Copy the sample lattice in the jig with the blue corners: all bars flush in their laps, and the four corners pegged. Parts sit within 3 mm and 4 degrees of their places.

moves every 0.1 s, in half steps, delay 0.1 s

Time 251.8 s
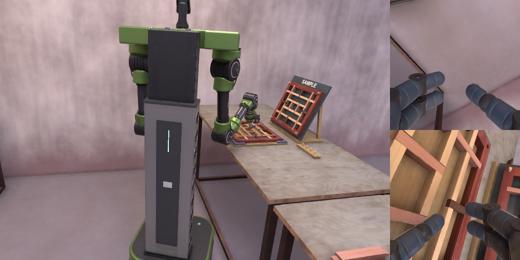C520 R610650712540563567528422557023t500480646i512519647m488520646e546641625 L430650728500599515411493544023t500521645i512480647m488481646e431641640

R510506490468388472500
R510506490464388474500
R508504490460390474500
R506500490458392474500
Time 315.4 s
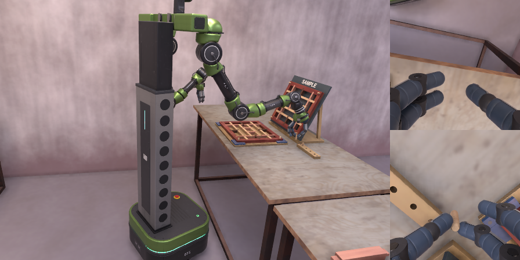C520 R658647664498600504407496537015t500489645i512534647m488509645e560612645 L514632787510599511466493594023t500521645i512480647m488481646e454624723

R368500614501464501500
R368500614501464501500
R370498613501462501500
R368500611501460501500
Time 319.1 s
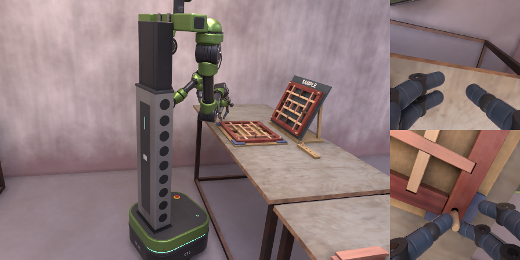C520 R557654751495600501427497432015t500489645i512534647m488509645e524620658 L514633787510599511466493594023t500521645i512480647m488481646e454624723

R499504499
R500506497
R500508497
R500508497
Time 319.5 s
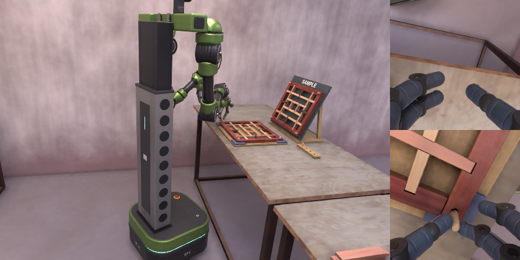C520 R557655751494600500427496432015t500489645i512534647m488509645e524620658 L514633787510599511466493594023t500521645i512480647m488481646e454624723

R499508499
R499506499
hold
hold
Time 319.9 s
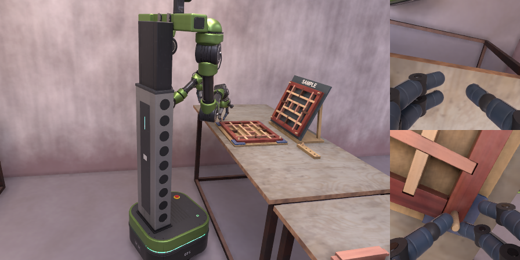C520 R557656751494600500427496432015t500489645i512534647m488509645e524620658 L514633787510599511466493594023t500521645i512480647m488481646e454624723

hold
R500504497
R500508497
R500512497
R499512499
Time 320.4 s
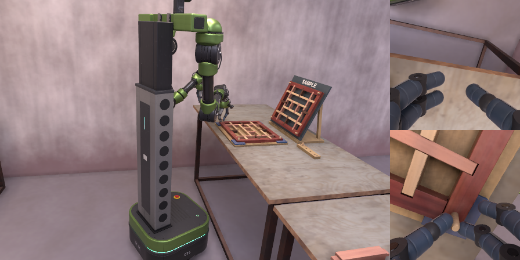C520 R557657751494600500427496432015t500489645i512534647m488509645e524620657 L514633787510599511466493594023t500521645i512480647m488481646e454624723

R499512499
R499510499
R497510497
hold
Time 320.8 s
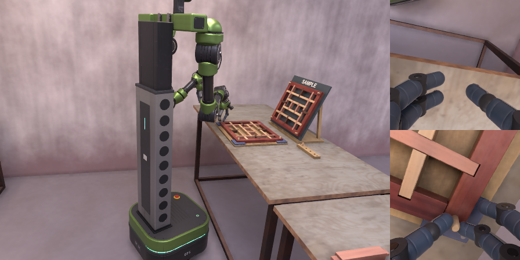C520 R557659751494600500427496432015t500489645i512534647m488509646e524620657 L514633787510599511466493594023t500521645i512480647m488481646e454624723

R499502499
Rt500500501m500495499
Rt500499501m500495498
Rm500494498
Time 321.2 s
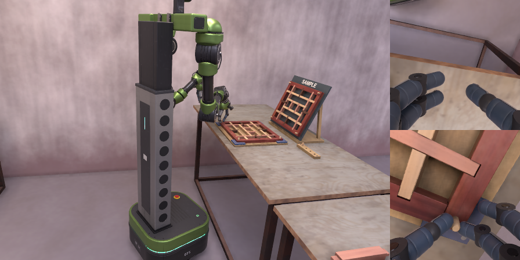C520 R557659751495600500427496432015t500489646i512534647m488509646e524620657 L514632787510599511466493594023t500521645i512480647m488481646e454624723

hold
hold
Rt500497499m500503500
hold
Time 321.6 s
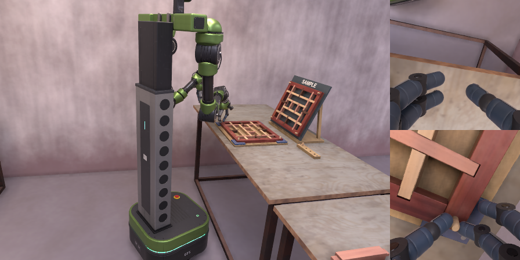C520 R557659751495600500427496432016t500489645i512534647m488510646e524620657 L514633787510599511466493594023t500521645i512480647m488481646e454624723

Rt500497499
Rt500497499m500503499
Rt500496500
Rt500494501m500503500
